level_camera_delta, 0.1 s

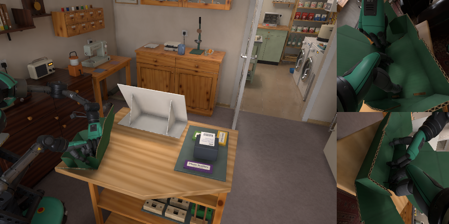R -360 746 817, 55 81 -18, 35 -3 94, 0, tips 13 41 124, 24 52 124, 6 53 125, -10 43 56, -22 42 51. L -362 774 946, 11 99 1, -19 1 98, 79, tips 15 1 125, 21 -93 125, 4 -94 125, -13 -95 122, -25 -95 107. Base. Camera 791, 2 49 87, 100 -3 0

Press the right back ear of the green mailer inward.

R502506509503518509500t511530485i497488495m498485492r500500500l500500500 L500522502498500501485t503491501i502503501m500501500r500500500l494496498
